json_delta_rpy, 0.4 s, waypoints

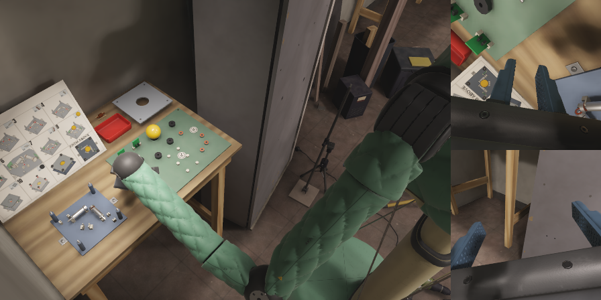R 243 -120 693, 80 58 -14, 59 -73 34, 110. L 718 623 946, 53 -9 -84, -51 76 -40, 27. Base. Camera -17 894 1983, 44 -45 -78, -70 -72 3

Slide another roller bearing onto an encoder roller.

{"right": {"position": {"x": 0.4, "y": -0.3, "z": -0.2}, "rotation": {"roll": -0.2, "pitch": -0.4, "yaw": 0.5}}, "left": {"position": {"x": 17.2, "y": -78.9, "z": 2.6}, "rotation": {"roll": -23.2, "pitch": 5.8, "yaw": 15.0}}}
